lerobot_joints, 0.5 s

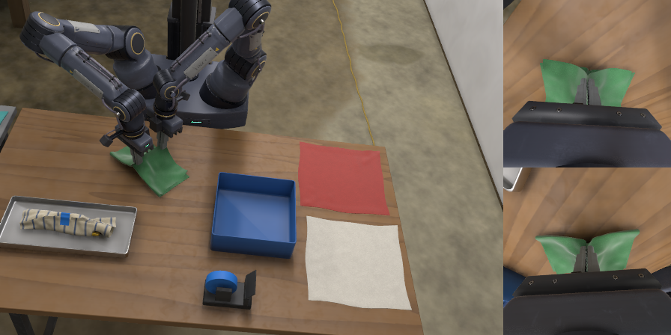R joints 21 50 55 101 -56 72 -83, 442 -93 63, -6 6 -100, -63 -77 0, 2. L joints -32 38 9 110 -31 44 24, 366 -31 63, 7 -6 -100, 63 77 0, 2. Torso joints 414. Base. Camera 1541 139 1248, -68 7 -73, -3 99 12
{"right_j1.pos": 21.1, "right_j2.pos": 50.3, "right_j3.pos": 55.4, "right_j4.pos": 101.1, "right_j5.pos": -56.4, "right_j6.pos": 72.4, "right_j7.pos": -82.7, "right_grip.pos": 2, "left_j1.pos": -32.4, "left_j2.pos": 38.3, "left_j3.pos": 8.5, "left_j4.pos": 110.5, "left_j5.pos": -31.0, "left_j6.pos": 43.7, "left_j7.pos": 24.3, "left_grip.pos": 2, "t1.pos": 414.1, "forward.pos": 0.0, "left.pos": 0.0, "turn_left.pos": 0.0}

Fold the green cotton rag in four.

{"right_j1.pos": 21.1, "right_j2.pos": 49.1, "right_j3.pos": 56.7, "right_j4.pos": 100.3, "right_j5.pos": -55.0, "right_j6.pos": 74.2, "right_j7.pos": -83.3, "right_grip.pos": 1, "left_j1.pos": -32.3, "left_j2.pos": 36.6, "left_j3.pos": 9.4, "left_j4.pos": 109.7, "left_j5.pos": -29.7, "left_j6.pos": 46.3, "left_j7.pos": 23.2, "left_grip.pos": 2, "t1.pos": 413.5, "forward.pos": 0.0, "left.pos": 0.0, "turn_left.pos": 0.0}
